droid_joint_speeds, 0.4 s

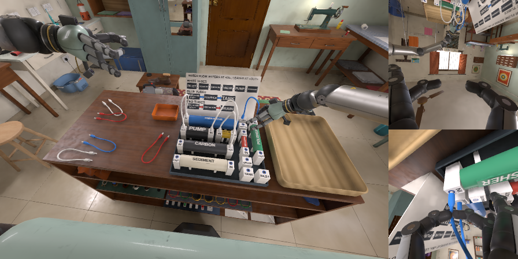R joints 98 50 -123 77 -25 28 -23, 696 -265 939, 34 56 -76, -89 45 -7, 0, tips 0 -11 129, 23 77 145, 0 6 130, -23 78 145. L joints 91 81 -73 105 -27 53 -4, 534 237 1313, 23 -96 -17, 97 23 -1, 42, tips 0 31 129, 23 -100 132, 0 -29 131, -23 -100 131. Torso joints 754. Base. Head 6 50. Camera 130 9 1476, 63 6 -77, 10 -100 0

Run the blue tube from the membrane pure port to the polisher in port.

[-0.05, 0.00, 0.00, -0.01, 0.03, -0.01, -0.02, 1.00, 0.000, 0.000, 0.000, 0.000, 0.000, 0.000, 0.000, 0.001, 0.002, 0.000, 0.000, 0.000, 0.00, 0.00, 0.00, 0.00, 0.00, 0.00, 0.00, 0.67, 0.000, 0.000, 0.000, 0.000, 0.000, 0.000, 0.000, 0.000, 0.000, 0.000, 0.000, 0.000, 0.000, 0.000, 0.000, 0.000, 0.00, 0.00]
